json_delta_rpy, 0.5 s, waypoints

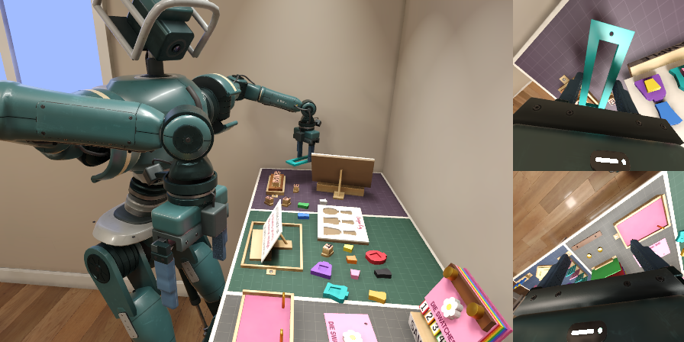R 376 -339 1051, 0 0 -100, 0 100 0, 110. L 199 672 910, -2 2 -100, 88 -48 -3, 55. Base. Camera 642 -680 1364, -42 84 -34, 90 45 0

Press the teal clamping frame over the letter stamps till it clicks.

{"right": {"position": {"x": 0.2, "y": 0.0, "z": 0.2}}, "left": {"position": {"x": -68.1, "y": -94.1, "z": -12.5}, "rotation": {"roll": 0.0, "pitch": -0.6, "yaw": 40.6}, "grip": 0.39}, "base": {"forward": -0.1, "left": 0.0, "turn_left": 0.0}}
